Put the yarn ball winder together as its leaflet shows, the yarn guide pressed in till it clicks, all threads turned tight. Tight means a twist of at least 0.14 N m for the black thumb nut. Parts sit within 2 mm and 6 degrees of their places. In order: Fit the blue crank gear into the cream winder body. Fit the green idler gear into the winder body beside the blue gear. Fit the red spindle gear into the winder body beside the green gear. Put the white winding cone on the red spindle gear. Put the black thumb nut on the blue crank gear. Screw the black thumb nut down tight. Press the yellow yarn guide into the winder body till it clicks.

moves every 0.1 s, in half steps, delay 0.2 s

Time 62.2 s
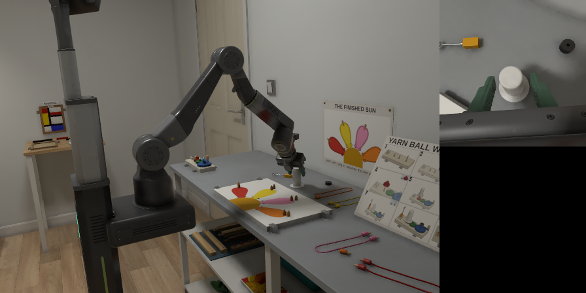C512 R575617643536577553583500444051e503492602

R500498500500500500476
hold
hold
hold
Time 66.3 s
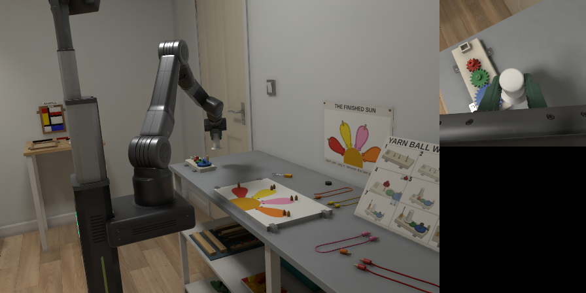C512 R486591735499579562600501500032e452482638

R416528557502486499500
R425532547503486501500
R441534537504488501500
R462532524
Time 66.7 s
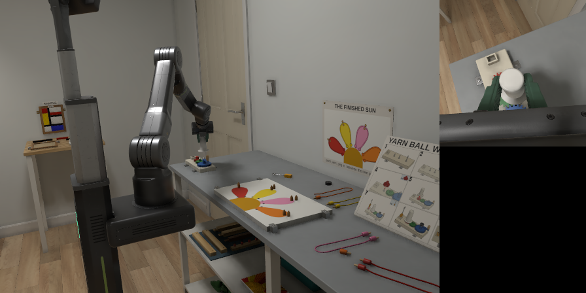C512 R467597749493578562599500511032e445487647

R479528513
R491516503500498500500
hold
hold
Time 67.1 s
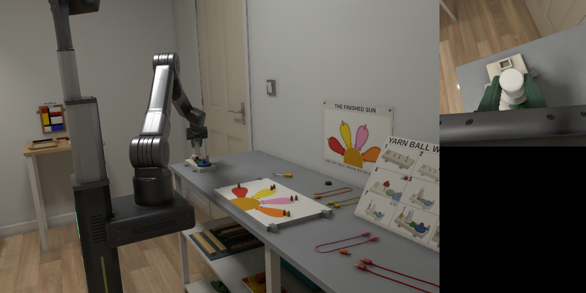C512 R460604754491577563599500514032e442493653

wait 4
R501496496
hold
hold
hold
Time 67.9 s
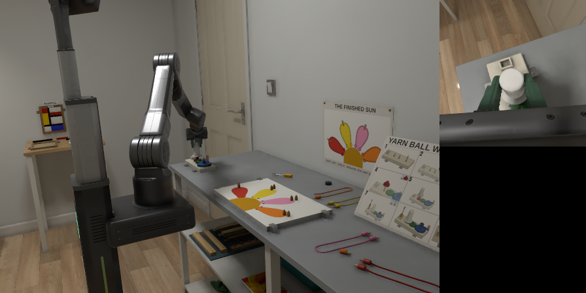C512 R460604753490577563599500515032e442493653

R499502498
R499506498503500501500
R499508498
R499506498
R499504498
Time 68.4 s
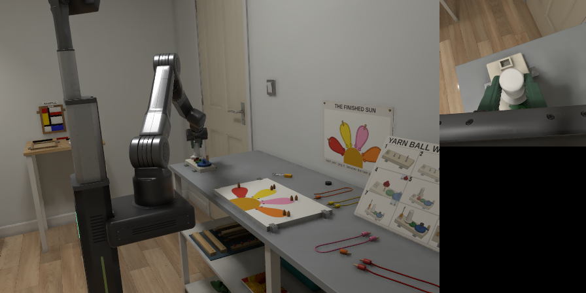C512 R460605753490576564599500515032e442493654

R499504498
hold
hold
hold
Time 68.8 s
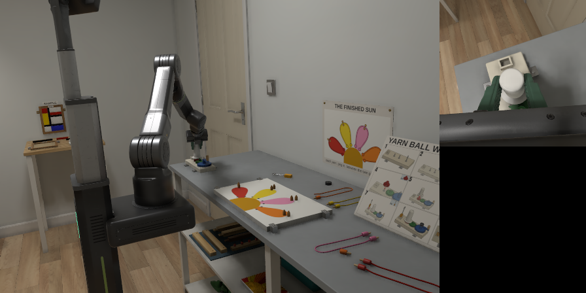C512 R460606754490576564599500515032e442494654

R499500498
R501504497
R501506497
R499506498
R499506498
hold
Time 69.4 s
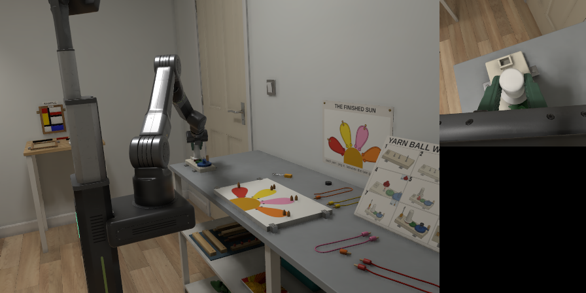C512 R460607754490576564599501515032e443495655

R501500496
hold
hold
R499500498
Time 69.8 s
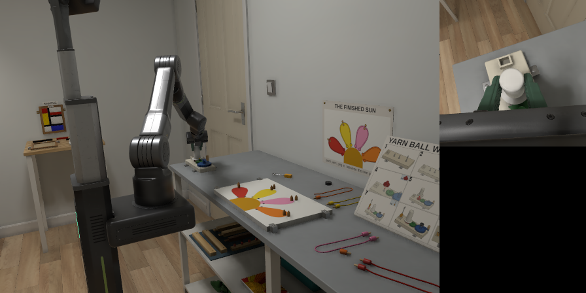C512 R460608754490576564599500515032e443495655

R499500498499500498519
hold
R499500498500500500500
hold
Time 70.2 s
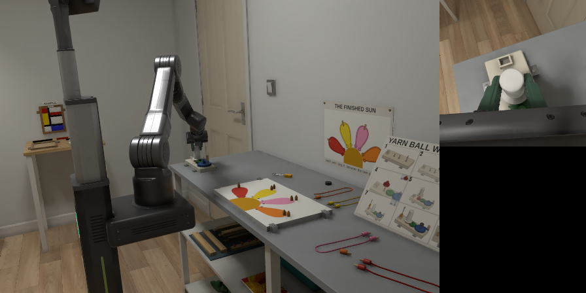C512 R460608754490576564599500515032e443495655

hold
hold
hold
hold
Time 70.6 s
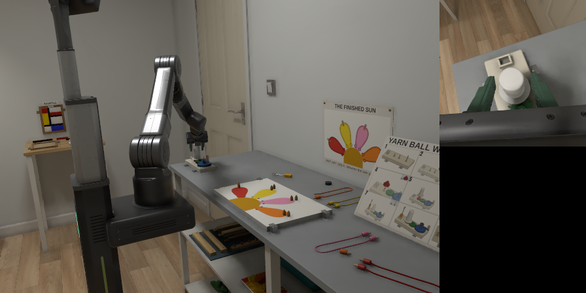C512 R460608754490576564599500515051e443495656

R505482484
R512466468499496496526
R527456450497490491500
R542460439494486487500
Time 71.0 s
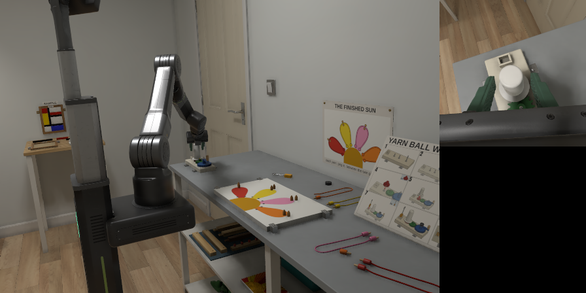C512 R461606752490576564599500515051e443494655

R561466432492482484500
R573474428490478482500
R582484430490478482500
R587492432490478484500
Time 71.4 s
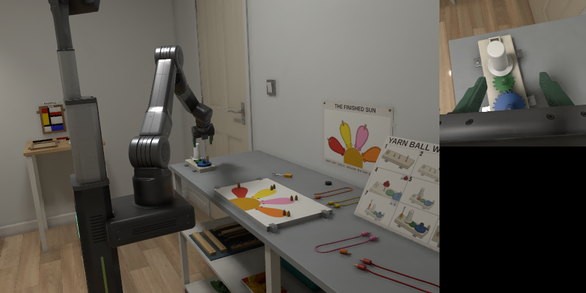C512 R471599739491580559596491527077e446486645

R589498433490476484500
R589500433490476484500
R589500433490478484500
R590500435490478484500
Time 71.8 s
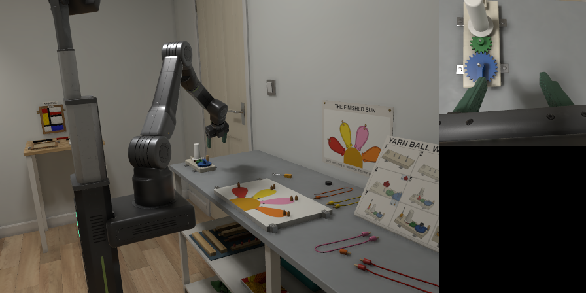C512 R490597724491585551588482544077e455483639

R590500435490476484500
R587500434489476487500
R587498434489476487500
R587500434489476487500
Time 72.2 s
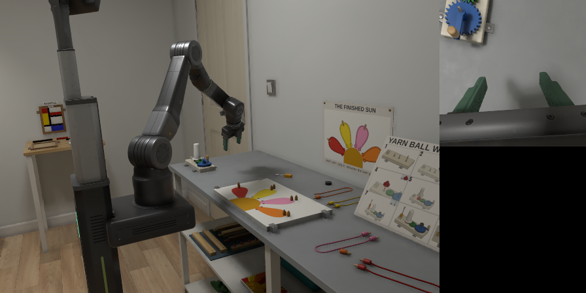C512 R510598711493590544576476560077e464483634

R590500435489476487500
R589500433490474489500
R589498433490474489500
R589500433490474489500
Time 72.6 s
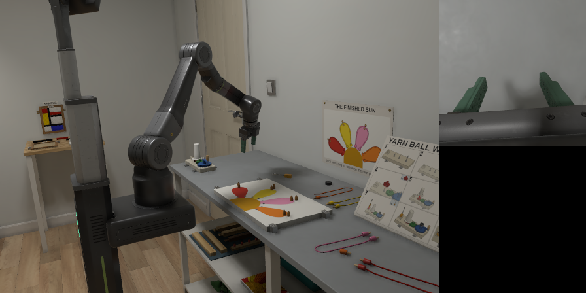C512 R529598697494593535561475575077e474485631

R588500436490474489500
R588500436490476491500
R587502434490476491500
R589506433489474491500
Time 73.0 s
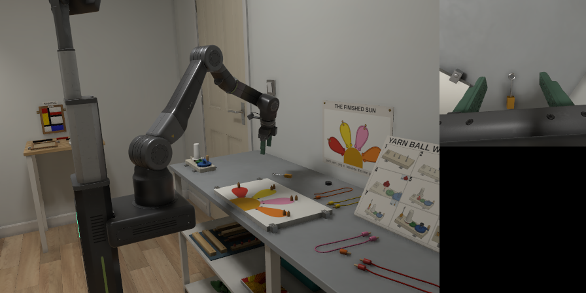C512 R549598683495596527543477587077e484489627

R587510434489474491500
R588514436489474493500
R588516436489474493500
R588518436489474493500
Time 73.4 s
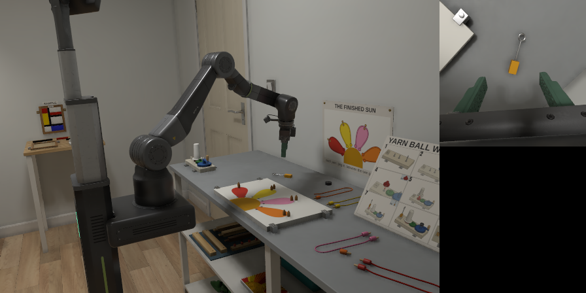C512 R568600669496598519524483596077e495496625

R585520435489472493500
R585522435489472493500
R584526437488474496500
R581528440488474496500
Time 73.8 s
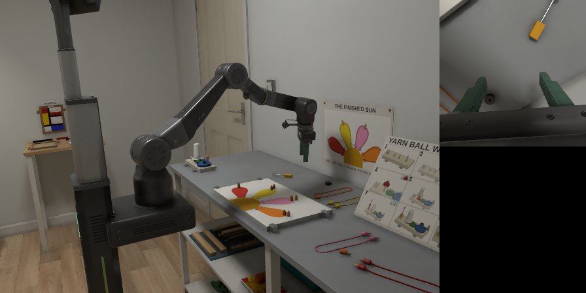C512 R587604656498599510503490599077e507507622

R569532449490476497500
R555532458492482496500
R537532472495488498500
R520528485497494499500
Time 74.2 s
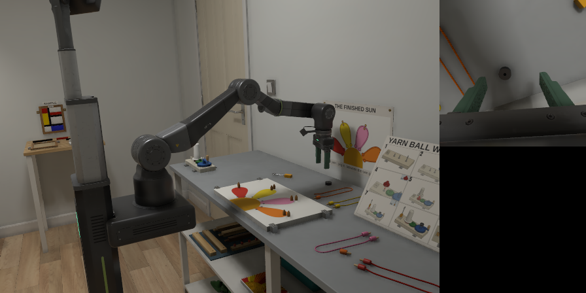C512 R604611644499600502484498599077e518522620

R508516493
R501504497499500498500
hold
hold
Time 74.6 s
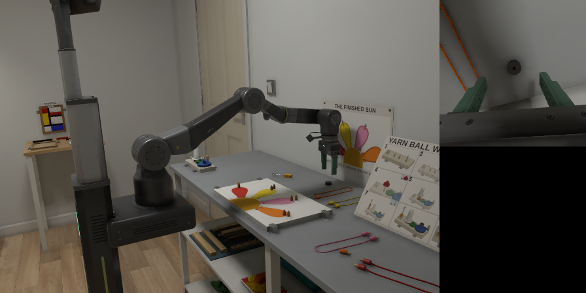C512 R609616641499600500480500598077e522531619

hold
hold
hold
R496498501
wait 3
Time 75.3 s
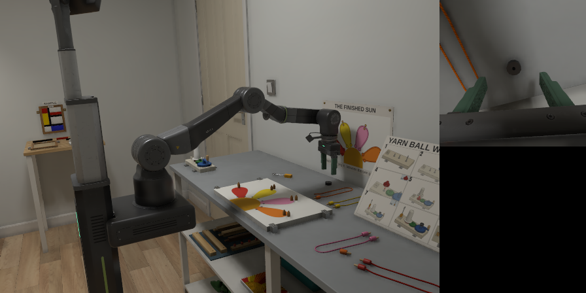C512 R608616641500600500480500598077e522531619

R498514501500498500468
R498530501
R498542501500498500500
R500540500500496500500
R498538501
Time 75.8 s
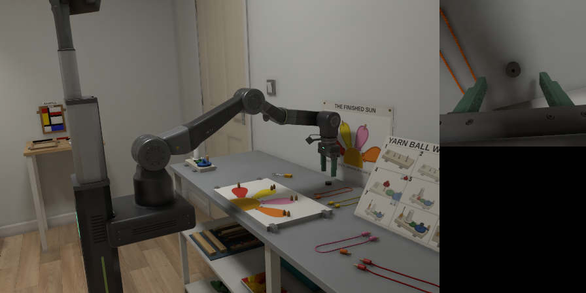C512 R608620641500600500480500598077e523532619

R498530501
R498520501
R500514500
R497506499
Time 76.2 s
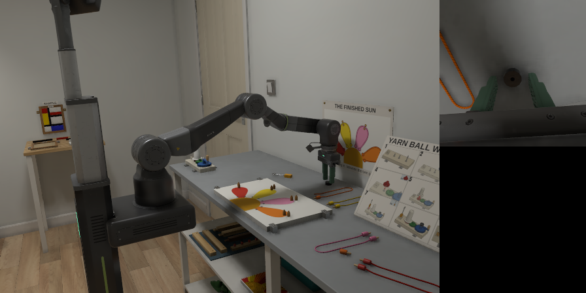C512 R608628642499600500478500598045e524537620

R497500499
hold
R497498499500500500475
hold
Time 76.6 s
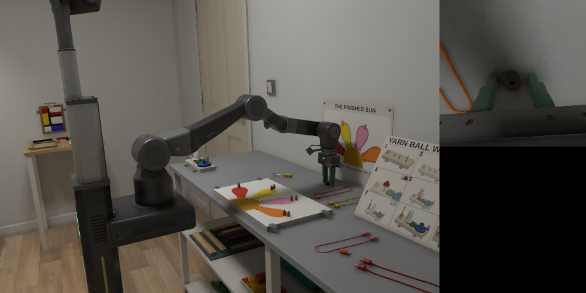C512 R608630642500600500478500598045e524538620

hold
hold
hold
hold
R500498500500500500492
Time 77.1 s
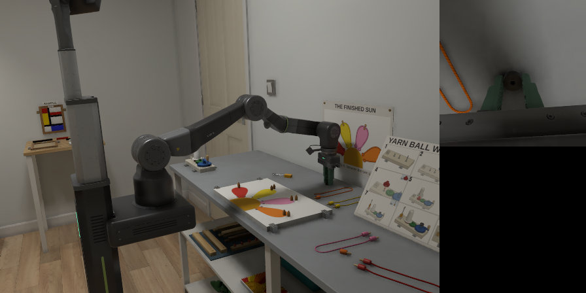C512 R608630642499600500478500598026e524538620

hold
hold
R497498499
hold
R497494499
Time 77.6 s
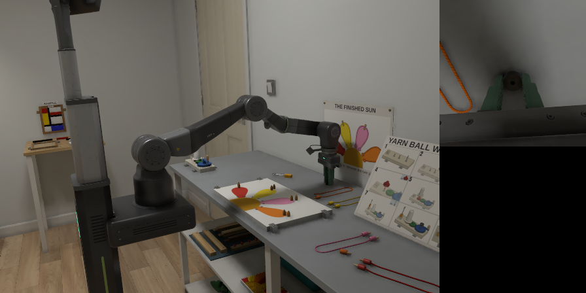C512 R608630642499600500478500598026e524539620

R497478497
R494458494500494500500
R484440484500482500500
R474428473500472500500
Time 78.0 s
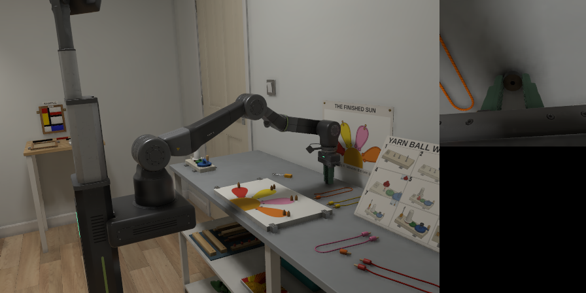C512 R608627641499600500477500597026e524537620

R463422460500466500500
R455426450500462500500
R448444440500462500500
R439464434500462500500
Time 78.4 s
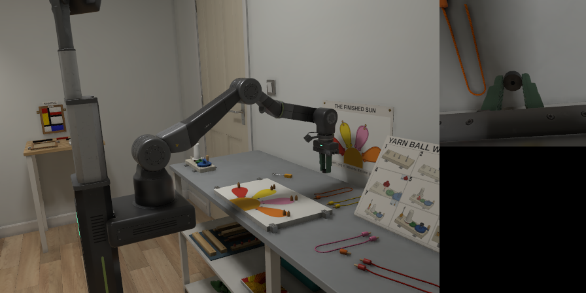C512 R602612635500600500457500590026e519521616

R434482430498462501500
R432492426498462501500
R438498430501464502500
R445498439501468502500
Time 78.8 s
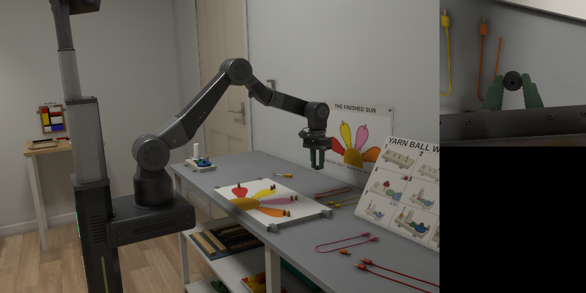C512 R589606620500600500433501574026e510503608

R457500454498476501500
R467500467498484501500
R483498482500490500500
R494498494
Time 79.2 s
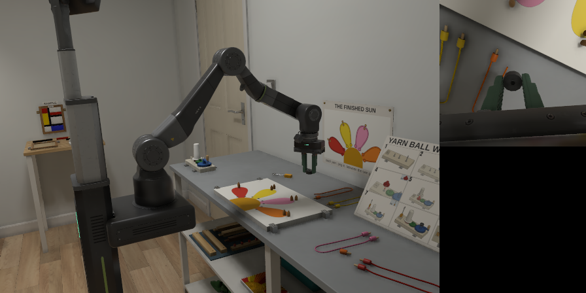C512 R579606608500600499419500558026e504493601

hold
R498498501
hold
B500503500
B500509500
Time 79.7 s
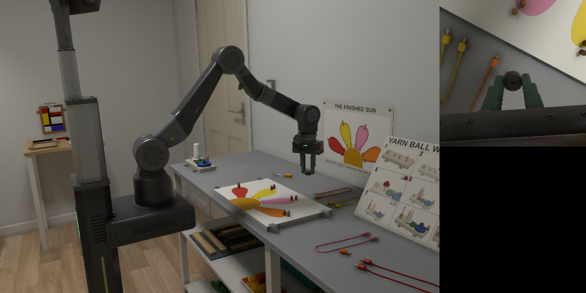C512 R578606607500600500417500556026e503492600

B499516500
B499522500
B499528500
B499534501
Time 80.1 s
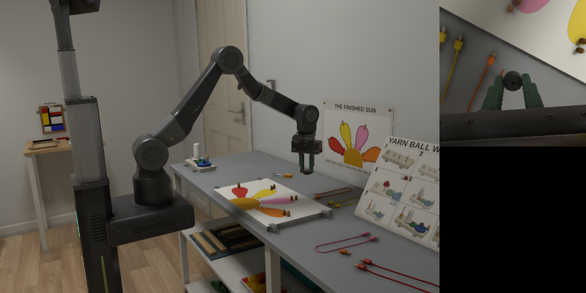C512 R576606610500600500417500556026e502492603

B498540501
B498546500
B498551500
B498555501
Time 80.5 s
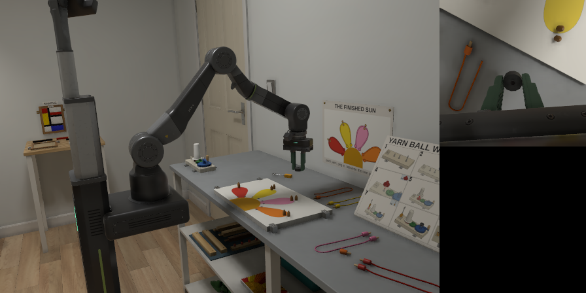C512 R570606623500600500417500556026e496492616

B498559501
B498562500
B498566500
B498569501
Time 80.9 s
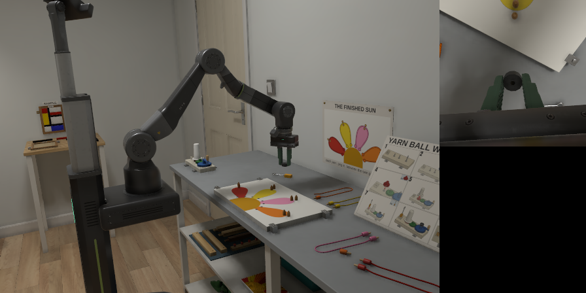C512 R560606644500600500417500555026e485492637

B497571501
B497572501
B497573501
B498573501
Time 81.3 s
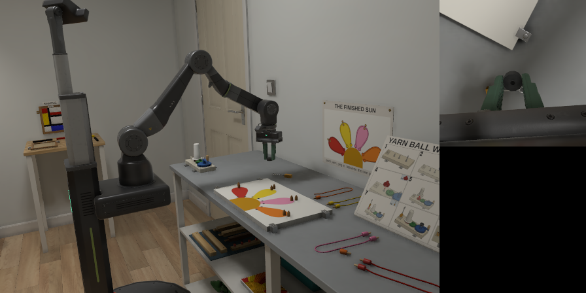C512 R547606671500600500417500555026e472492664

B498573501
B497573500
B497571500
B497569501
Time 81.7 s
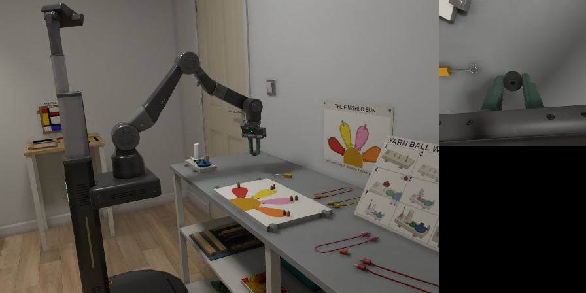C512 R532606700500600500417500555026e458492693

B498567501
B498564501
B498560500
B498556500
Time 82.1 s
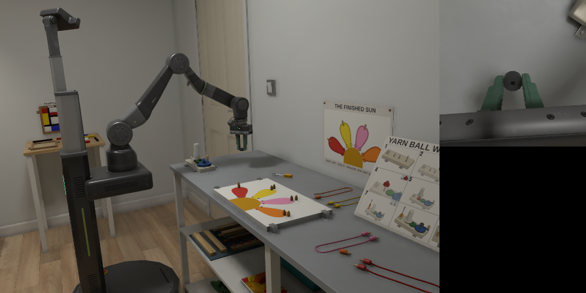C512 R519606727500600500416500555026e445492720

B498552500
B498547501
B498541501
B499536501
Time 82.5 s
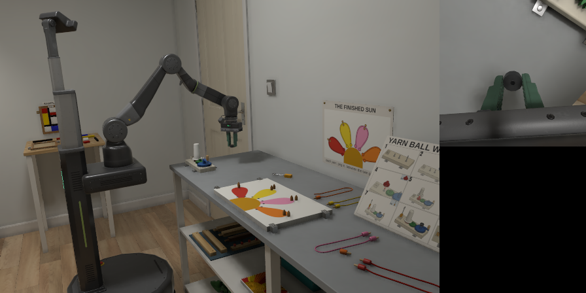C512 R508606750500600500416500555026e434492742

B499530500
B499524500
B499517500
B500511500
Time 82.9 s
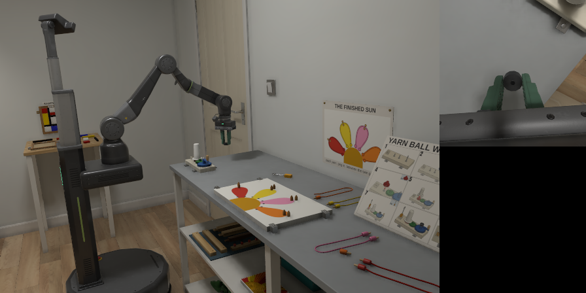C512 R501606765500600499416500555026e426492757

hold
hold
hold
hold
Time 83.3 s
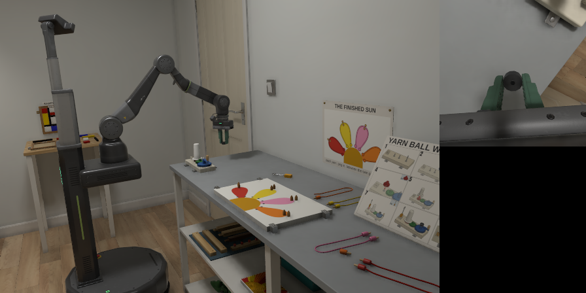C512 R498606769500600499416500555026e424492761

hold
R486498484500492500500
R473498465500482500500
R463498449500474500500
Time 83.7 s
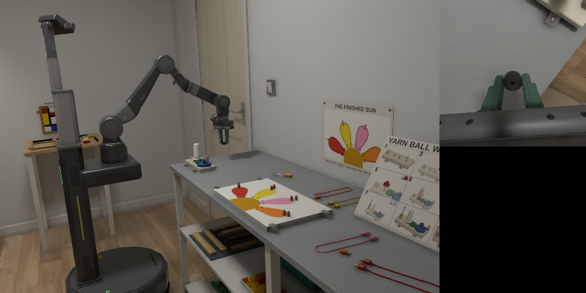C512 R498606769500600500416500555026e424492761

R456498439500468500500
R452498434500466500500
R451498432500464500500
R451500432500464500500
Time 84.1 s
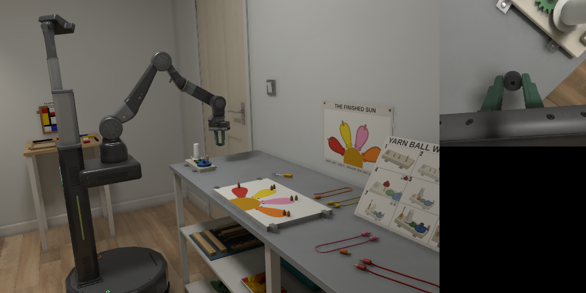C512 R491606759500600500408500539026e420487756

R451498432500464500500
R449498431498464501500
R449500433498464501500
R456508439500468500500
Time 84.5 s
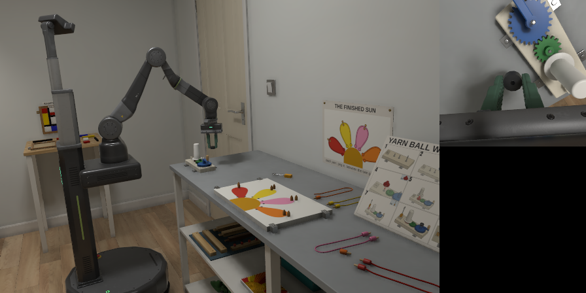C512 R481606744500600500401500513026e415482748

R463516449500472500500
R476522466499482498500
R486522484497492499500
R492514496498496501500
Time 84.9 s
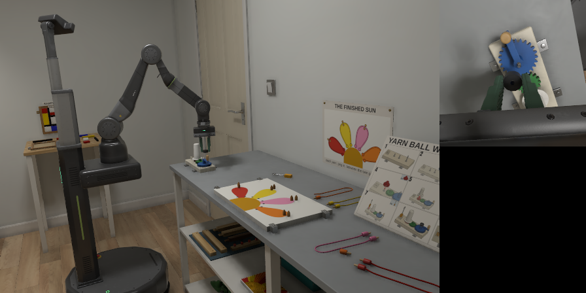C512 R472608731500600500401500488026e412479742

hold
R498500501
hold
hold
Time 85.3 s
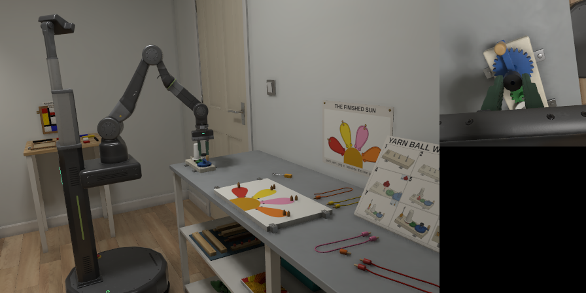C512 R470611729500600499401500484026e414480741

hold
R496502501
R496504501
R496504501
R498504501
R498506501
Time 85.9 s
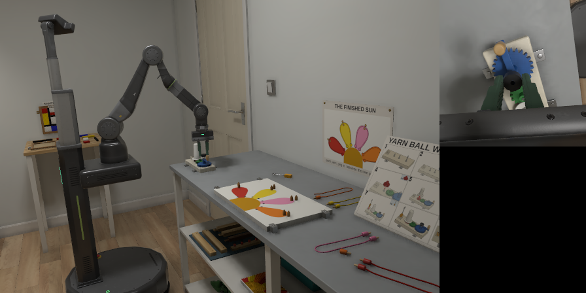C512 R470612729500600499401500484026e414480741

R498506501
R498504501
R498504501
R498504501
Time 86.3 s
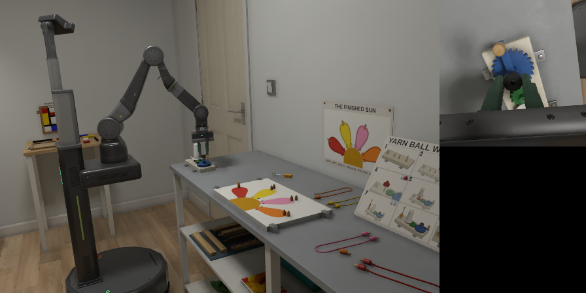C512 R470613729500600499401500484026e415481741

R498504501502508499500
R498504501500546500500
R500506500500588500500
R500506500500608500500
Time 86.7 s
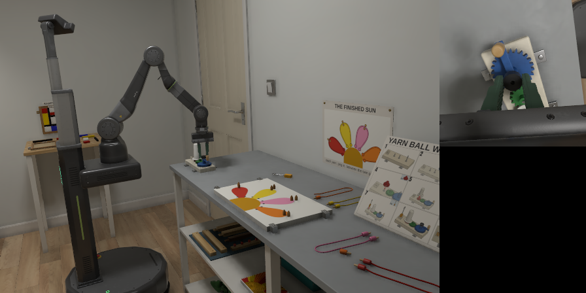C512 R470614729500600500401500486026e416481741

R500506500500614500500
R500506500499614498500
R500506500499614498500
R500506500500614500500
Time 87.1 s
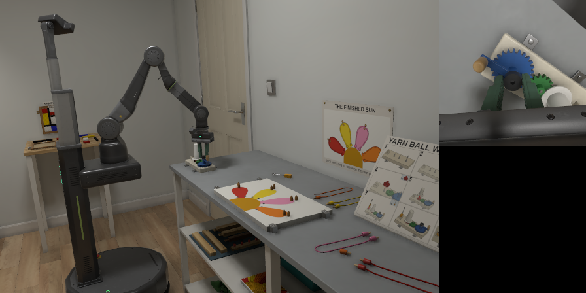C512 R470614729500600499417500555026e416481741

R500506500500614500500
R500506500500612500500
R498506501500612500500
R498506501500614500500
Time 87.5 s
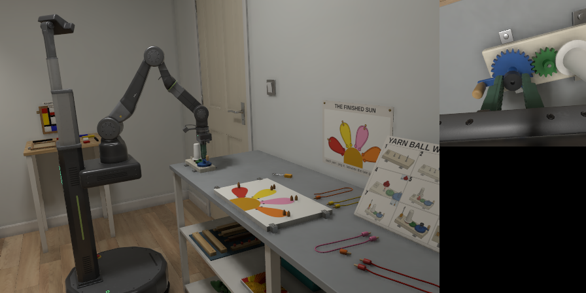C512 R470614729499600500485500599026e416481741

R498506501500614500500
R498506501500614500500
R498506501500614500500
R498506501500614500500
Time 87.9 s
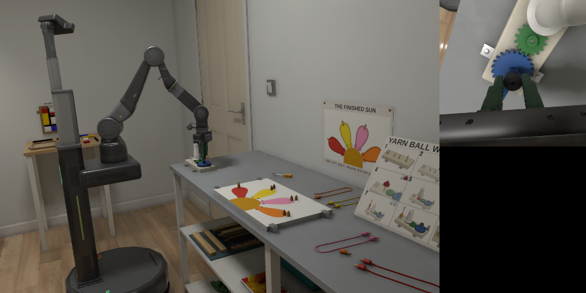C512 R470614729499600500563500578026e416481741

R498506501500614500500
R498506501500614500500
R498506501500614500500
R498506501500612500500
